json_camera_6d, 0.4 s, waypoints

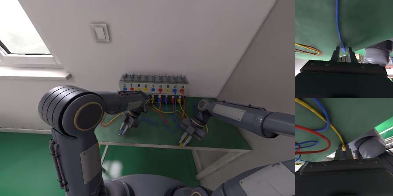R 187 235 516, -44 86 26, 65 50 -57, 10. L -137 188 567, -48 82 31, 53 56 -64, 26. Base. Camera 1334, 0 -75 -66
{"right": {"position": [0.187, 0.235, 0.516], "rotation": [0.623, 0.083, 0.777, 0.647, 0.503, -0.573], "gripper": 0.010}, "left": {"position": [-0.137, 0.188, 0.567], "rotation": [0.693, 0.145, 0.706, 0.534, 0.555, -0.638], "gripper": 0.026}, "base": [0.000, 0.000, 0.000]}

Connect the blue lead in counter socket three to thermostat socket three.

{"right": {"position": [0.187, 0.236, 0.516], "rotation": [0.624, 0.083, 0.777, 0.647, 0.503, -0.573], "gripper": 0.000}, "left": {"position": [-0.140, 0.192, 0.569], "rotation": [0.693, 0.138, 0.708, 0.534, 0.561, -0.633], "gripper": 0.000}, "base": [0.000, 0.000, 0.000]}
